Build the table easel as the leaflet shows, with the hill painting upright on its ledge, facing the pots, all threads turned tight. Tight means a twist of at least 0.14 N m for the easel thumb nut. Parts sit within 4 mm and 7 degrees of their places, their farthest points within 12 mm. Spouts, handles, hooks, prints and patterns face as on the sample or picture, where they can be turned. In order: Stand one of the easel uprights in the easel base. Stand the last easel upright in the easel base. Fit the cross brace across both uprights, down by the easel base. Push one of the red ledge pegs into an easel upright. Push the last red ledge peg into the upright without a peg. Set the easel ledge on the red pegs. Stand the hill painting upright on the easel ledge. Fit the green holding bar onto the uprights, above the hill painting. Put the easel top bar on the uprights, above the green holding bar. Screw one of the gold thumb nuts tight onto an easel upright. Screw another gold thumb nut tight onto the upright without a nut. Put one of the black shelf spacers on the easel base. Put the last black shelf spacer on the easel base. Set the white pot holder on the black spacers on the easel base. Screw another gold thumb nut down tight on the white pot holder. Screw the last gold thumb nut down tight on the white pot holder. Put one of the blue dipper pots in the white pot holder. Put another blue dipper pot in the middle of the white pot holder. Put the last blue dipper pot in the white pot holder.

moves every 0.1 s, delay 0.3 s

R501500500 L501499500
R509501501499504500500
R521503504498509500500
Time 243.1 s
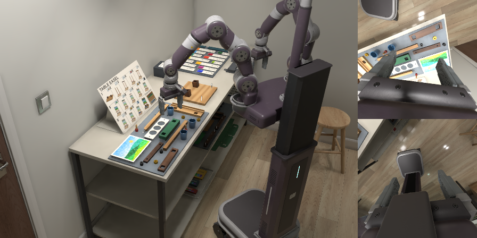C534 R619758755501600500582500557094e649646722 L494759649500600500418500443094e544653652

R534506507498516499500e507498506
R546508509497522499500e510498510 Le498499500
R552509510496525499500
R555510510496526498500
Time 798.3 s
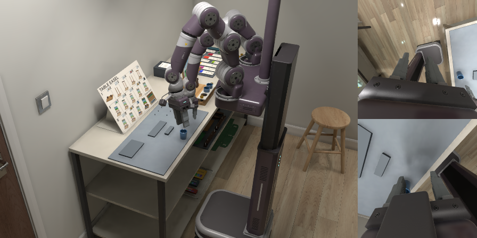C534 R517811700500600501590499544060e539687703 L508744596519596482442526577040e531629621

R496500486499494500500
R498499495
hold
hold
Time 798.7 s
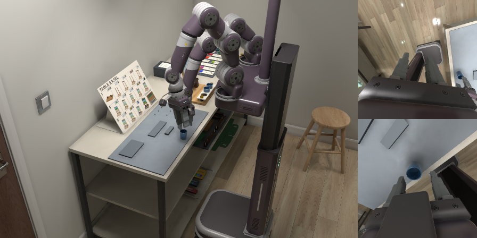C534 R513811686500600501580500560060e539689696 L508744596519596482442526577040e531628621

hold
hold
R502500501
R502500502
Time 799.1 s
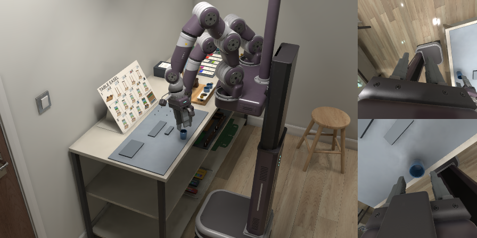C534 R513811685500600500580500560060e539689696 L508744596519596482442526577040e531629621

hold
hold
hold
R500506502500501500497
R498513503
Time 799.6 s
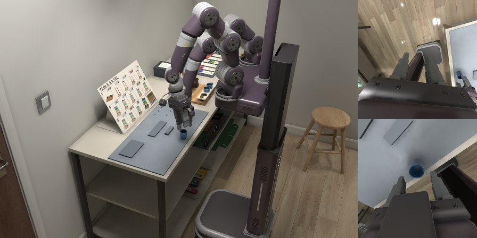C534 R513811685500600500580500560060e539689696 L508744596519596482442526577040e531629621

R498517503
R499518502
R500517501
R501515500
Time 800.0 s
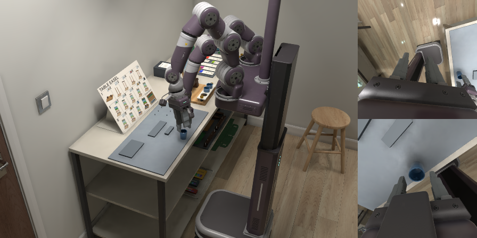C534 R512816686500600500580499560057e538694696 L508744596519596482442526577040e531629621

R501509500
hold
hold
R501499500499501501481
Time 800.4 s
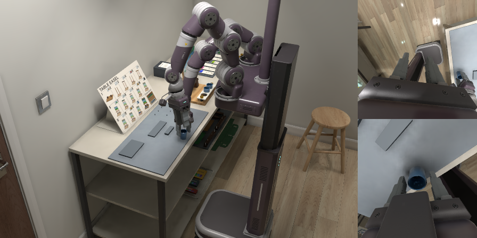C534 R512822686500600500580499560057e537700696 L508744596519596482442526577040e531628621

hold
R501499501500500500500
hold
R501498500
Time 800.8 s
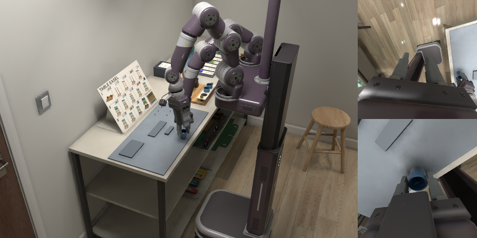C534 R512822686499600499581501559041e537700696 L508744596519596482442526577040e531629621

R502492500
R502485501
R501480501
R502478501
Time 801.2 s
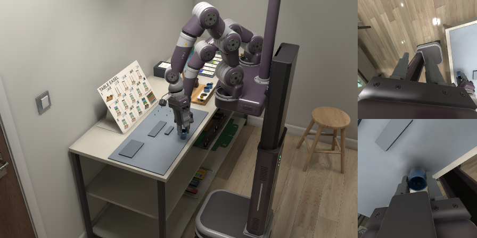C534 R512822686500600500581500559041e537700696 L508744596519596482442526577040e531629621

R502481500
R501486500
R501492500
hold
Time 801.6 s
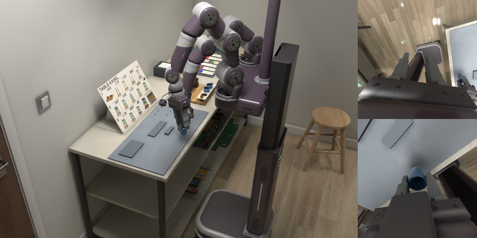C534 R512813686500600500581501559041e538693697 L508744596519596482442526577040e531629621

R501499501
hold
R501499502
R504498511500504500500
R508497523500510500500
R512496536500515500500
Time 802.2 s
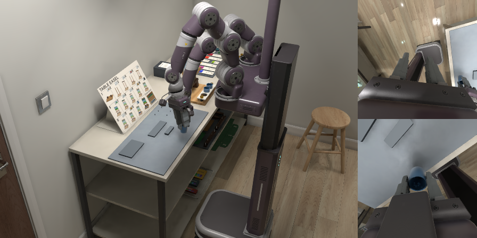C534 R512811686500600500581500559041e538689697 L508744596519596482442526577040e531629621

R516496546500519500500
R517496550500521500500
R518496551500521500500
R518496552501521500500
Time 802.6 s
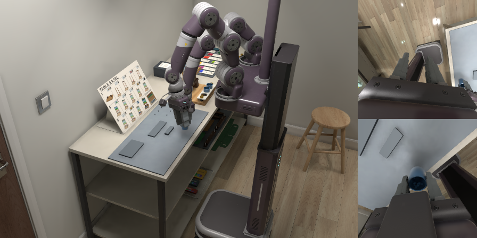C534 R515810698500600500589500545041e538686706 L508744596519596482442526577040e531629621

R517495552501521500500
R518495552501521500500
R518496551501521500500
R518496552500522500500
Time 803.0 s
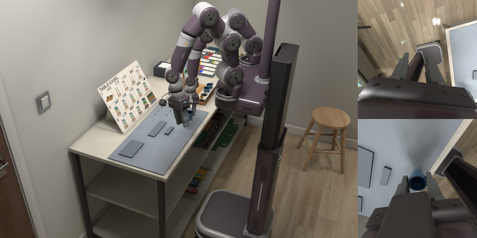C534 R522808719500600499599501515041e539682722 L508744596519596482442526577040e531629621

R518495552500522499500
R518495552501521499500
R519496552501521500500
R518496552501521500500
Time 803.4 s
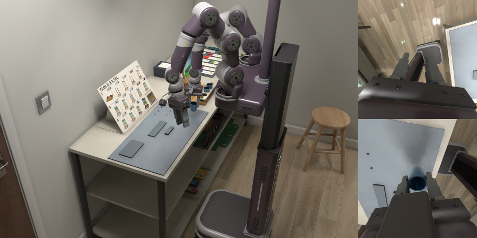C534 R529806741499600499599500483041e544680739 L508744596519596482442526577040e531629621

R518495552501522500500e522499533 Le499500500
R518495552501522500500
R518495552501521500500
R517495550500520499500
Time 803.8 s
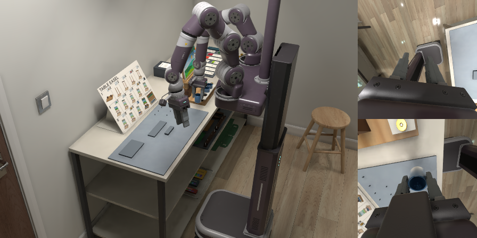C534 R536805762499600499589500454041e551679755 L508744596519596482442526577040e531629621

R516495546500519499500
R513496536501515500500
R509497525501510500500
R505498513501506499500
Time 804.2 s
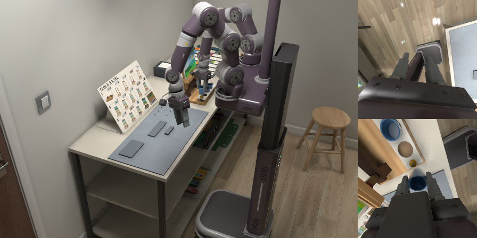C534 R542803783500600499571500429041e560680767 L508744596519596482442526577040e531628621

hold
R500499500501500500500
hold
hold
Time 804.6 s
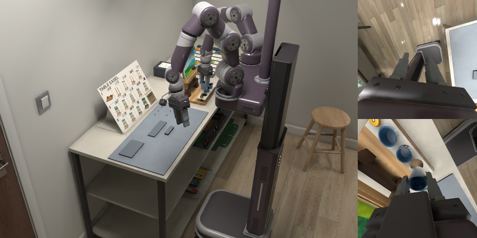C534 R545802792500600499560500420041e562680771 L508744596519596482442526577040e531628621

hold
hold
hold
R501499499
hold
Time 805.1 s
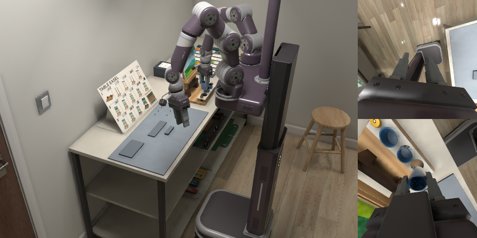C534 R545802792500600500561500420041e562680770 L508744596519596482442526577040e531628621

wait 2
R501507500
R501515500
R502519500
R502518501
R502515500
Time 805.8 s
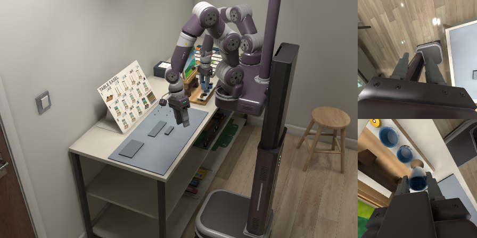C534 R545805792500600500561500420041e561683771 L508744596519596482442526577040e531628621

R501510499
R501505499
hold
hold
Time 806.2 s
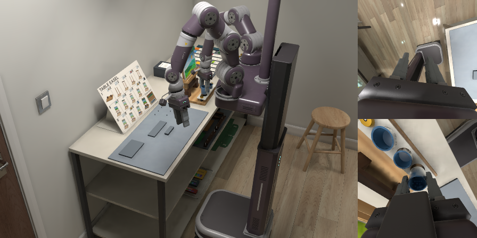C534 R545812792500600500561500420041e561690772 L508744596519596482442526577040e531628621

hold
R501500500
R501502500
R501504500
R501505499
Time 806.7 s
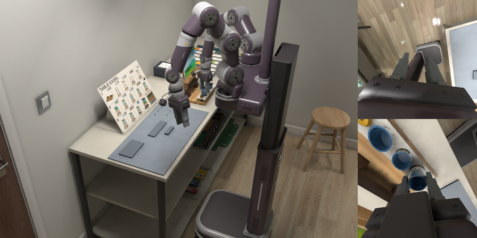C534 R545813792500600500561500420041e561690773 L508744596519596482442526577040e531628621

R500505499
R500504500
R501504500
R501504499
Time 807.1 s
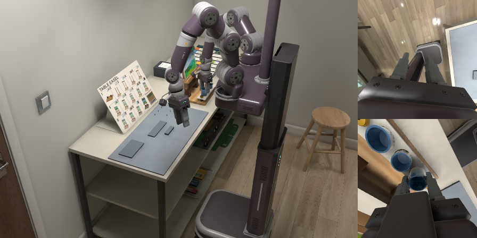C534 R545815792500600500561500420041e560692773 L508744596519596482442526577040e531628621

R501504499
R501504500
R501505500
R500505500
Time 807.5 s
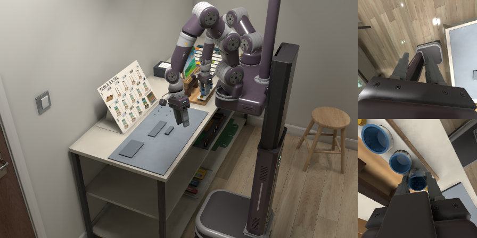C534 R546818792500600500561500420041e560694773 L508744596519596482442526577040e531628621

R500504499
R501504499
R501499500
hold
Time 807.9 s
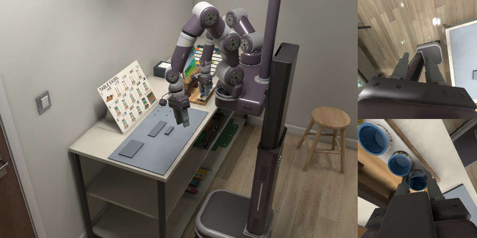C534 R545820792500600500561500420041e560697773 L508744596519596482442526577040e531628621

hold
hold
R501499499
hold
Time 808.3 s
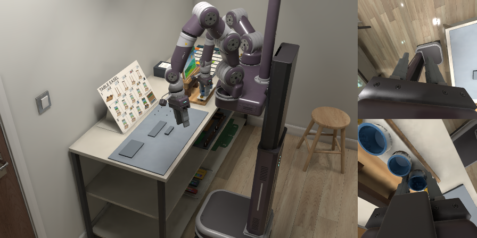C534 R545820793500600500561500420041e560697773 L508744596519596482442526577040e531628621

R501499499500500500515
hold
hold
hold
R501497500
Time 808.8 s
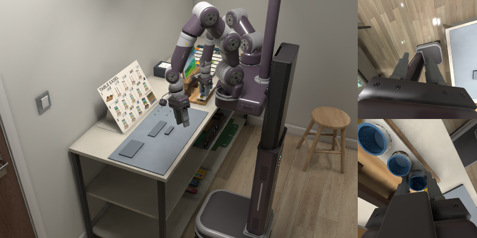C534 R545820792500600500561500420056e560697773 L508744596519596482442526577040e531628621

R501488500
R501479499500501501494
R501473500500502501500
R500469502500505502500
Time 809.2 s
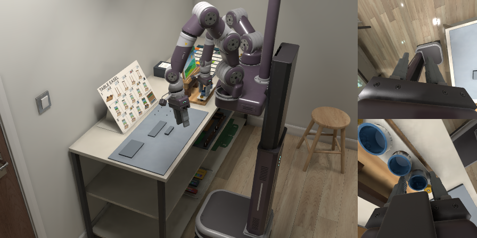C534 R545818793500600500561500420056e560695773 L508744596519596482442526577040e531628621

R498463506499513505500
R497458509498520508500
R497455512498524509500
R497454512498526510500
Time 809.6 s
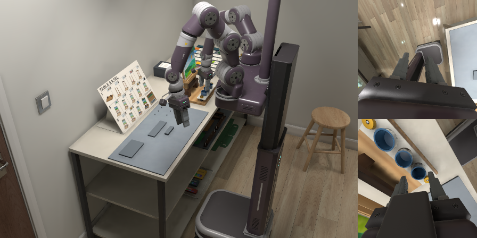C534 R545805794496600500552503415050e563682772 L508744596519596482442526577040e531628621

R497453513498526510500
R496452513498525510500
R496452513498526510500
R497452513498526510500
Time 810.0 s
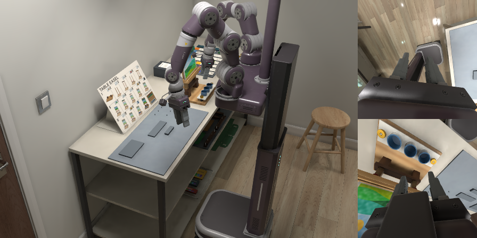C534 R543785799482598502517506402050e571667769 L508744596519596482442526577040e531628621

R497454513499524510500
R498458513499522509500
R499468509498518507500
R499478506499512505500
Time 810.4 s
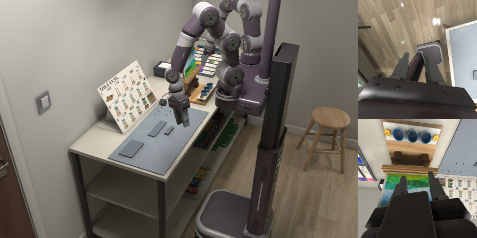C534 R541765805470595510479503402050e578654763 L508744596519596482442526577040e531628621

R499489504
hold
R500499500500500500500
hold
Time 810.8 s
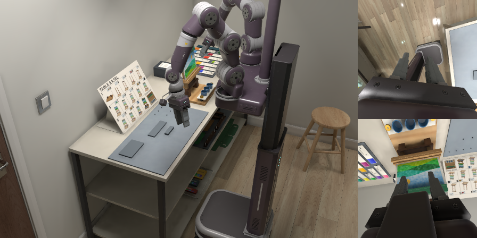C534 R541755808465593515461500408050e581648759 L508744596519596482442526577040e531628621

R499498500
R493493503
R485487507
R477481511
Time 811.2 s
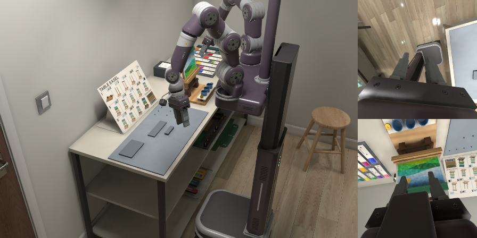C534 R540755808465593515461500408050e580648759 L508744596519596482442526577040e531628621

R471478513
R469478513500500499500
R469480514
R470485513
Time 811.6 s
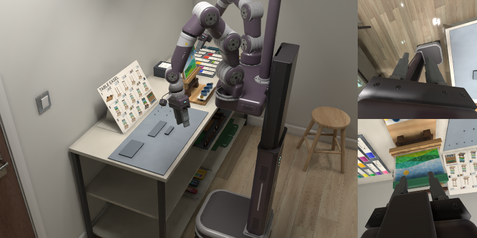C534 R531748813465593515461500408050e576646761 L508744596519596482442526577040e531628621

R470490513500500501500
R471494513
R472497513
R476499510
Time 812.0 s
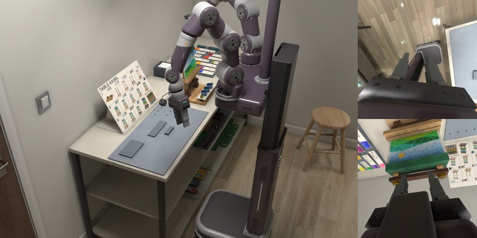C534 R517742818466593514461500408050e569647764 L508744596519596482442526577040e531628621

R483499507
R492498503
hold
R501499499
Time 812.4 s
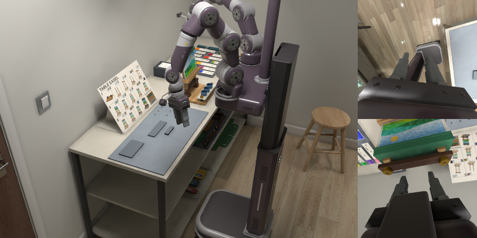C534 R507741823466593514461500408050e563652767 L508744597519596482442526577040e531628621

hold
R500501501500500500460
R496506503500500500460
R493511504500500500460
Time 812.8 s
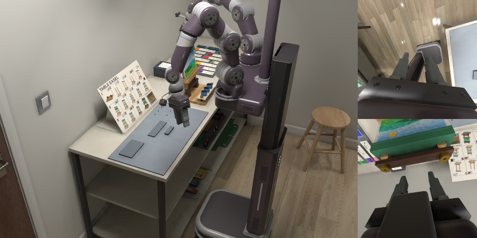C534 R506741823466593515461500408050e563652768 L509744596519596482442526577040e531628621

R493513504500500500485
R495514504
R499514501
R503514499
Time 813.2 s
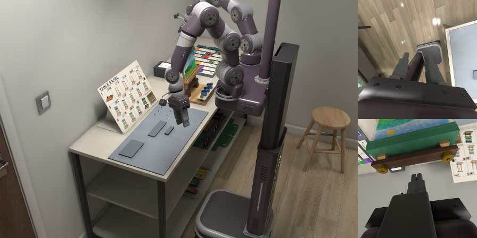C534 R503746825466593514461500408000e560657770 L508744596519596482442526577040e531628621

R506510497
R508506496
R507501497
R506498497
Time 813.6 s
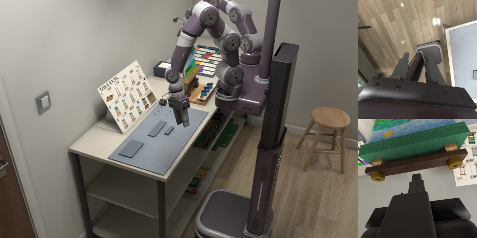C534 R504752825466593514461500408000e560660771 L508744596519596482442526577040e531628621

R506498497
R506498497e504500497 Le499500500
R506498498
R506498497
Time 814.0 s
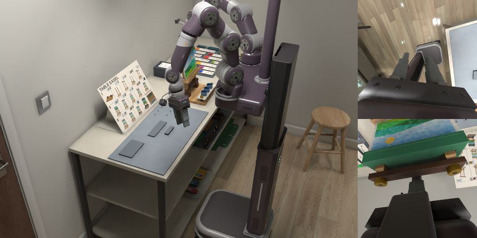C534 R506752824466593515461500408000e561658770 L508744596519596482442526577040e531628621

R505499498
hold
hold
R501500500
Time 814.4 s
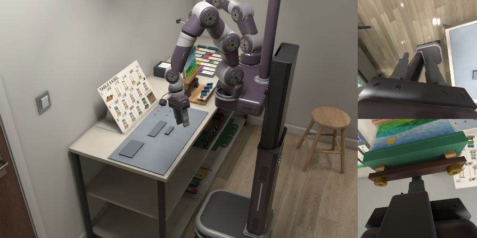C534 R508751823466593515461500408000e562658769 L508744596519596482442526577040e531628621

R499500500
R499500500
R499500500
R499500500
hold
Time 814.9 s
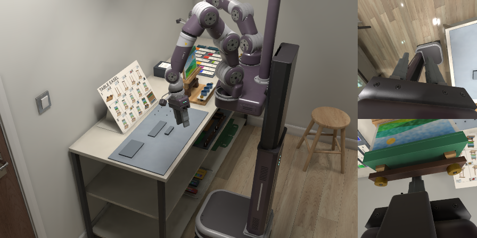C534 R507752823466593515461500408000e562658770 L508744596519596482442526577040e531628621

R499499500
hold
R500499500
R500499500
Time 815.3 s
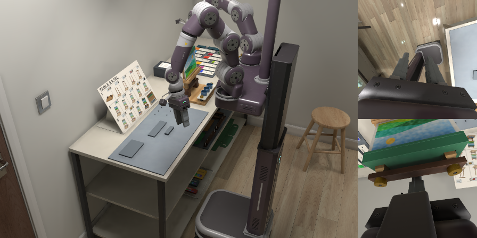C534 R507752824466593514461500408000e561659770 L508744596519596482442526577040e531628621

R499500501
hold
R499500500
R499499500
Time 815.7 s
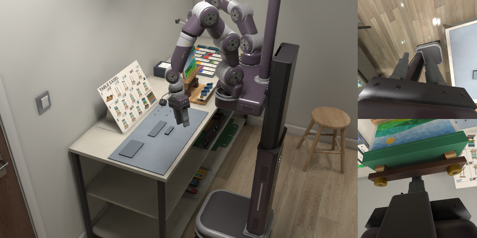C534 R506752824466593515461500408000e561659770 L508744596519596482442526577040e531628621

R499499500
R499498500500500500540
R497495501500500500540
R496491502500500501538
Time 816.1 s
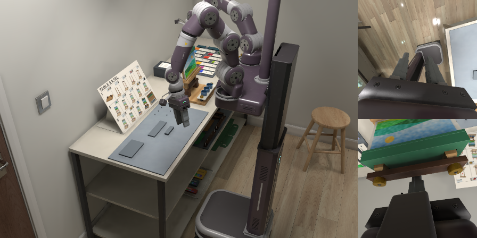C534 R505752824466593514461500408000e560660770 L508744596519596482442526577040e531628621

R496483502
R500476499500501500500
R513480489498502498500
R528489478495504496500
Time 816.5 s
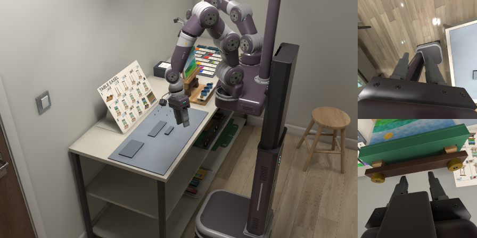C534 R503750825466593514461500408050e560659770 L508744596519596482442526577040e531628621

R539496471493506496500
R544500468492506495500
R546502466491506495500
R546503466491507495500
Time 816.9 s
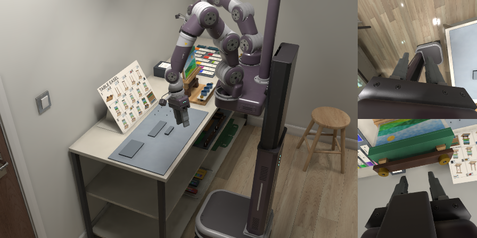C534 R510743819469595512457497410050e566650765 L508744596519596482442526577040e531628621

R545503466491507494500
R546503465491506494500
R546502465491506494500
R546502465492506494500
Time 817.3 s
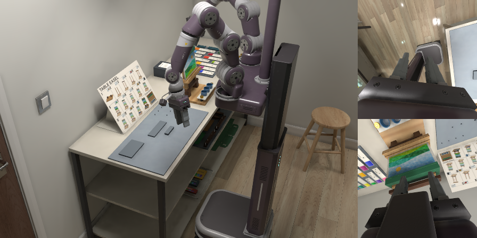C534 R529744806476597503448490415050e574642759 L508744596519596482442526577040e531628621

R546502466492506494500
R546502466491507495500
R544502467491507495500
R541502469492506495500
